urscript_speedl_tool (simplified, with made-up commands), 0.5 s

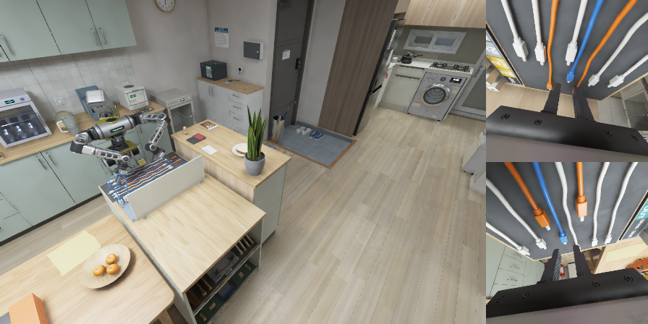R -972 1100 1225, -40 82 -41, 72 0 -70, 25. L -671 1100 1539, 39 82 42, -72 -1 69, 25. Base. Camera 1151, 0 60 80, 100 0 0

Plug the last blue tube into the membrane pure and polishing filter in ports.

right: speedl(in_tool([0.038, -0.010, 0.054, 0.05, 0.01, 0.09]), a=5)
right: rq_move(212)
left: speedl(in_tool([0.036, 0.006, 0.057, -0.02, -0.02, -0.05]), a=5)
left: rq_move(207)
set_base([0.000, 0.000, 0.000])
